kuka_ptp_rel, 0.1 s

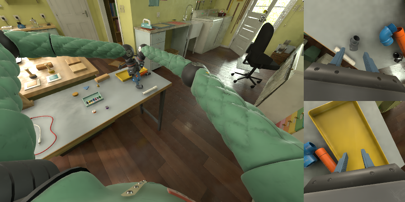R joints 86 -12 -89 35 107 -68 95, 962 347 34, -2 46 -89, 79 55 26, 41. L joints 109 53 -117 108 107 -64 -41, 757 247 73, 1 -27 -96, 100 2 0, 56. Torso joints 567. Camera 145 22 508, 69 14 -71, 20 -98 0

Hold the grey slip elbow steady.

R: PTP_REL {A1 -0.02, A2 -0.22, A3 0.01, A4 -0.33, A5 0.00, A6 -0.04, A7 -0.11}
L: PTP_REL {A1 0.03, A2 -0.02, A3 -0.03, A4 0.07, A5 -0.18, A6 -0.04, A7 -0.18}
